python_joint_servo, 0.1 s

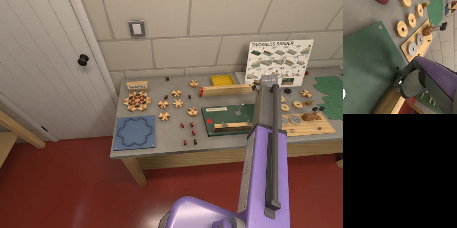R joints 5 86 216 -25 -100 51, 676 -111 48, -56 17 -81, 29 -88 -38, 0, tips 16 38 121, 16 64 122, 7 32 69, -8 29 64, -17 31 56. Torso joints 649. Base. Camera 27 196 781, 57 20 -80, 33 -94 0
arm.servo_j([0.080, 1.502, 0.216, -0.431, -1.747, 0.892])
arm.gripper.move(0.000)
arm.move_thumb(0.016, 0.038, 0.121)
arm.move_index(0.016, 0.064, 0.122)
arm.move_middle(0.007, 0.032, 0.069)
arm.move_ring(-0.008, 0.029, 0.064)
arm.move_little(-0.017, 0.031, 0.056)
torso.move(0.649)
base.move(0.000, 0.000, 0.000)

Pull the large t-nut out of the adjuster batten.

arm.servo_j([0.078, 1.502, 0.218, -0.431, -1.749, 0.893])
arm.move_thumb(0.019, 0.061, 0.109)
arm.move_index(0.020, 0.039, 0.114)
arm.move_middle(0.007, 0.033, 0.069)
arm.move_ring(-0.008, 0.029, 0.063)
arm.move_little(-0.017, 0.031, 0.057)
